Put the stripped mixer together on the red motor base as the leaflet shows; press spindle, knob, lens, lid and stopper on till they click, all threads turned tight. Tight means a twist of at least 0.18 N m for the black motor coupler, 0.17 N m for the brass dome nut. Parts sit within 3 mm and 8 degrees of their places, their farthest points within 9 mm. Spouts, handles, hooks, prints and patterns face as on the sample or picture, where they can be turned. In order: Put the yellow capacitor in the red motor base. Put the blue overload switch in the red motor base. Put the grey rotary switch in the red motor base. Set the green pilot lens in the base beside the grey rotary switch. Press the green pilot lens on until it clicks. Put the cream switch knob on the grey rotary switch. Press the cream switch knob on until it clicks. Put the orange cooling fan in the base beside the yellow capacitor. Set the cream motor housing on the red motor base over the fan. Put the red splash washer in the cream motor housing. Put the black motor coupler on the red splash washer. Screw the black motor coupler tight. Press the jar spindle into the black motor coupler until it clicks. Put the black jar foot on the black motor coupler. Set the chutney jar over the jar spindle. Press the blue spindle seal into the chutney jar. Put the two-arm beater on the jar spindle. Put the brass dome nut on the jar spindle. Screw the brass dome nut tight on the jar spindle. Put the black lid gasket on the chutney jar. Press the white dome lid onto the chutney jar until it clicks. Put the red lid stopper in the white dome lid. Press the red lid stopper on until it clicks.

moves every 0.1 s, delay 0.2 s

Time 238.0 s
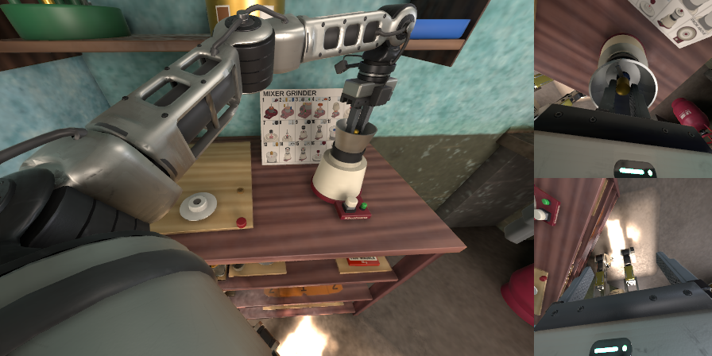C542 R584551268500600500574500433110e612506202 L560560360501600500598499520023e493514332 E542542

L500504500500555500500e501501501
L500504500500555500500
L500504500500556500500
L500504500500556501500
L500504500500556501500
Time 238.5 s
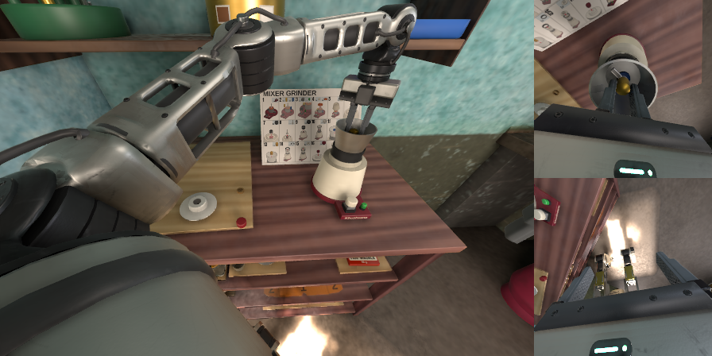C542 R584550268500600500574500433110e612506202 L560560360501600500570500428023e493515332 E542542

L500504500500555500500
L499504500499555500500
L499504500500556500500
L500504500500556501500
L500504500500556501500
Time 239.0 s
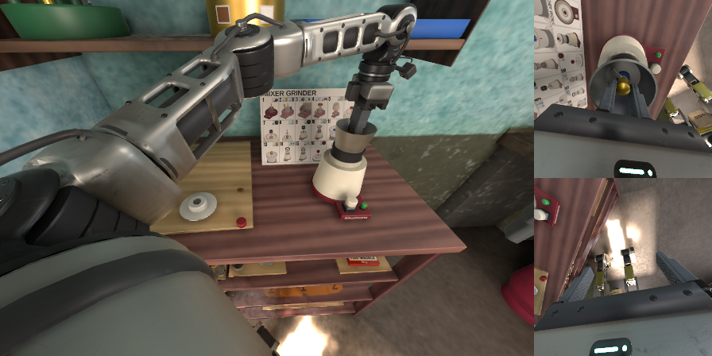C542 R584550268500600500574500433110e612506202 L560560360501600500477500403023e493516333 E542542

L500504500500556501500
L499504500500555500500
L499504500500555500500
L500504500500556501500
L500504500500556501500
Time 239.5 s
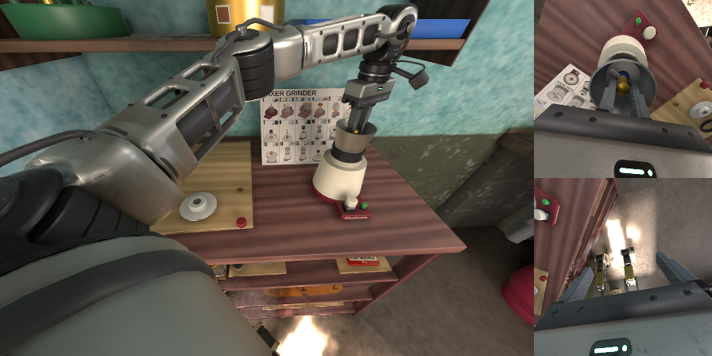C542 R584550268500600500574500433110e612506202 L560560360501600500405501468023e493517333 E542542

L500504500500555501500
L499504500500555501500
L500504500500556501500
L500504500499544501500
L500504500499522500500
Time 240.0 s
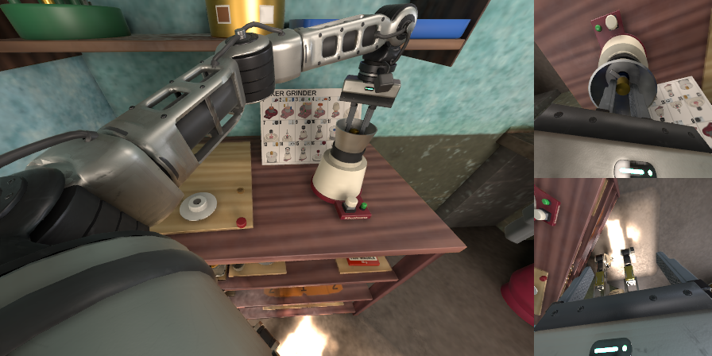C542 R584550268500600500574500433110e612506202 L560560359501600501422500562023e493518333 E542542

L500504500500507500500
hold
hold
L500504500499500501510
hold
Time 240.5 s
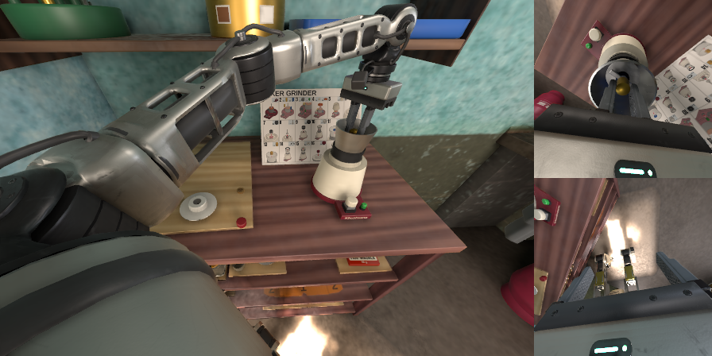C542 R584550268500600500574500433110e612506202 L560560360501600500444500583023e493519333 E542542

L500503500500500500500
hold
L500499500500495500500
L500498500500487500500
L500497500500474500500e500495499
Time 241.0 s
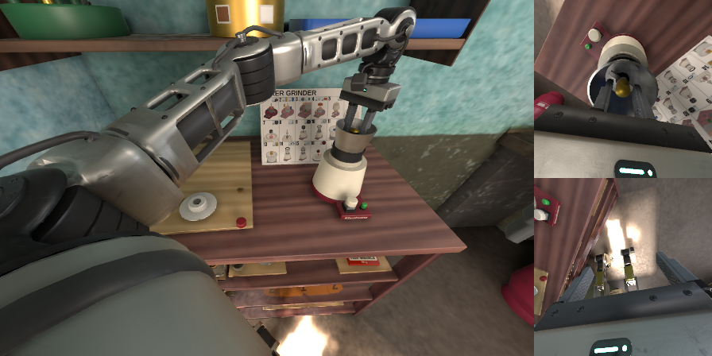C542 R584550268500600500574500433110e612506202 L559561359500600500442500581033e494519333 E542542

L500498500500459500500
L500499500500449500500
L500500500500446500500
L500500500500446500500
L500500500500445500500
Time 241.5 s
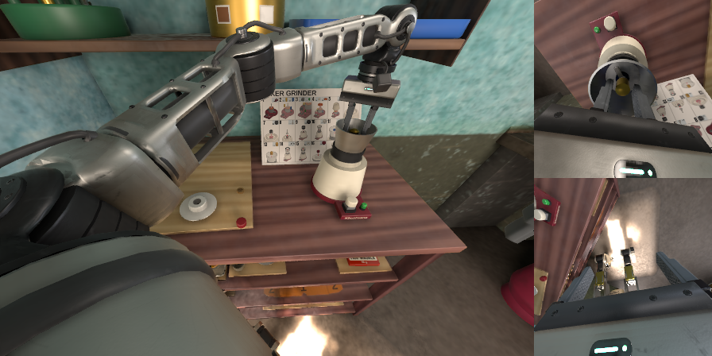C542 R584550268500600500574500433110e612506202 L559560359500600500405500530033e493518333 E542542

L500500500500445500500
L500500500500445500500
L500500500500445500500
L500500500500445500500e500495499
L500501500500445500500
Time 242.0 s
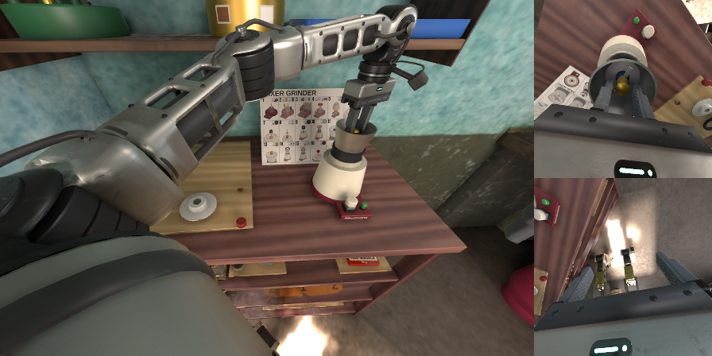C542 R584551268500600500574500433110e612506202 L559560359500600500423500436033e493517333 E542542

L500500500500445500500
L500500500500445500500
L500500500500445500500
L500500500500446500500
L500500500500446500500
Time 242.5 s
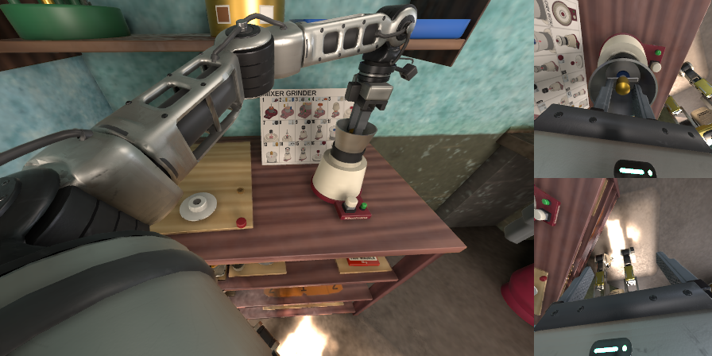C542 R584551268500600500574500433110e612506202 L559561359500600500523500403033e493516332 E542542

L500500500500445500500
L500500500500445500500
L500500500500445500500
L500500500500445500500
L500500500500445500500e501494498
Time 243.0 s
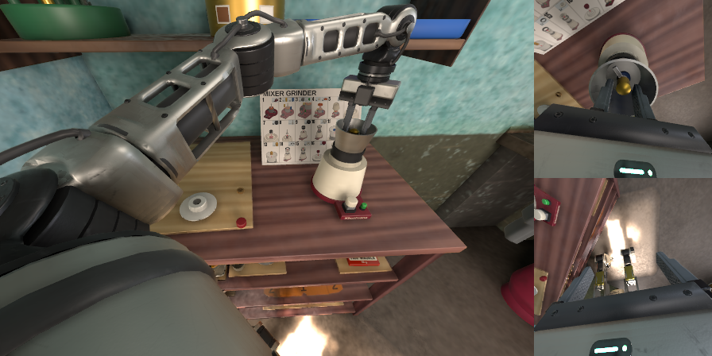C542 R584551268500600500574500433110e612506202 L559561360500600500594500467033e493515332 E542542

L500500500500445500500
L500500500500445500500
L500500500500445500500
L500500500500445500500
L500500500500445500500
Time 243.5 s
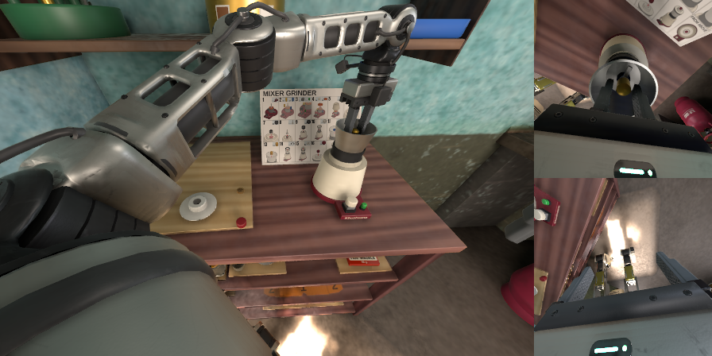C542 R584550268500600500574500433110e612506202 L559561360500600500584500554033e493512331 E542542

L500500500499445500500
L500500500499445500500
L500500500500457500500
L500500500500479500500
hold
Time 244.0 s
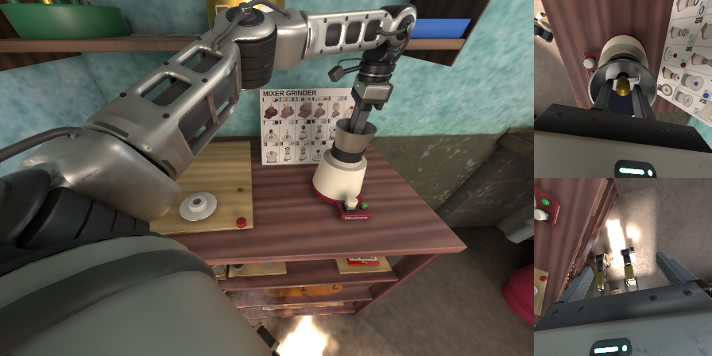C542 R584550268500600500574500433110e612506202 L559560360500600500501500600033e493511331 E542542

hold
L500500500500500500500
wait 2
L500500500500502500500
L500500499500503500500
hold
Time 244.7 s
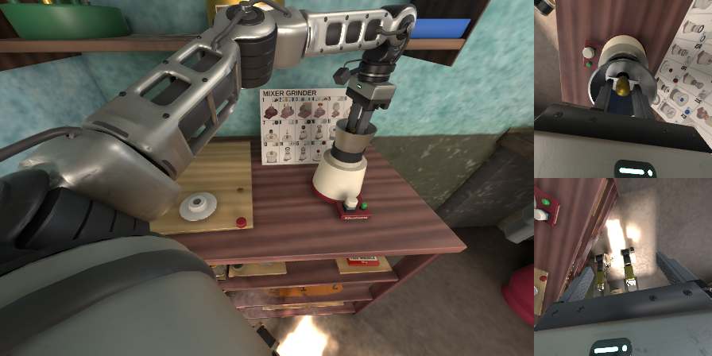C542 R584550268500600500574500433110e612506202 L559560360500600500490500600033e493511331 E542542

L500500500
hold
hold
L500500500500500500486
hold
hold
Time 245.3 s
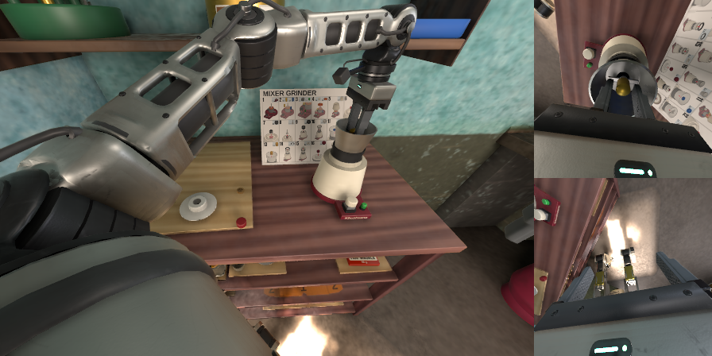C542 R584550268500600500574500433110e612506202 L559560359500600500493500600032e493511331 E542542

hold
L500501500500502500500
L500503500500508500496
L501505500500518500500
L501505500500534500500
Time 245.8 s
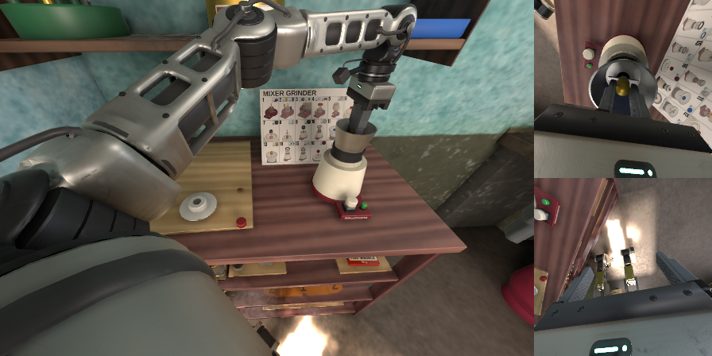C542 R584550268500600500574500433110e612506202 L560560359501600500497500600023e493511331 E542542

L500505500500547500500
L500505500500554501500
L500505500500555501500
L500505500500555501500
L500505500500555500500
